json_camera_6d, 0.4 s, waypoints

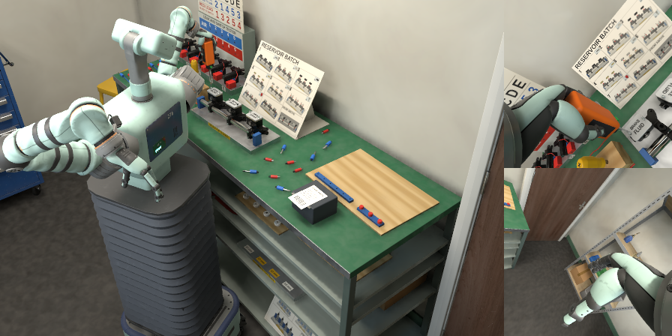R -253 50 1240, 5 80 60, 88 25 -40, 81, tips 13 -10 103, 18 89 104, 3 90 105. L -191 -500 2325, 4 80 60, -84 36 -42, 35, tips 14 -16 104, 20 -64 105, 6 -63 105. Base. Camera 1284, -4 -80 -60
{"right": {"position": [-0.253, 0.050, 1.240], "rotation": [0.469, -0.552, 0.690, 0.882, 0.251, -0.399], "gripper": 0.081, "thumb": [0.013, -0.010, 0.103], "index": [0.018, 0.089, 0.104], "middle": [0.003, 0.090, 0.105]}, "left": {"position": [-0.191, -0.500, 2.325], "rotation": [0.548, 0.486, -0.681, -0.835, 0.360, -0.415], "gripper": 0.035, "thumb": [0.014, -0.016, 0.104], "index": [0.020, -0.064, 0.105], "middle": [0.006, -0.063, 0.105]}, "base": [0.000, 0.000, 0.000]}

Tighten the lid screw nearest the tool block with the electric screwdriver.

{"right": {"position": [-0.253, 0.051, 1.240], "rotation": [0.469, -0.551, 0.690, 0.882, 0.255, -0.397], "gripper": 0.081, "thumb": [0.013, -0.010, 0.103], "index": [0.018, 0.089, 0.104], "middle": [0.003, 0.090, 0.105]}, "left": {"position": [-0.194, -0.498, 2.325], "rotation": [0.548, 0.486, -0.681, -0.835, 0.360, -0.416], "gripper": 0.020, "thumb": [0.017, -0.056, 0.087], "index": [0.018, -0.041, 0.099], "middle": [0.004, -0.042, 0.096]}, "base": [0.000, 0.000, 0.000]}
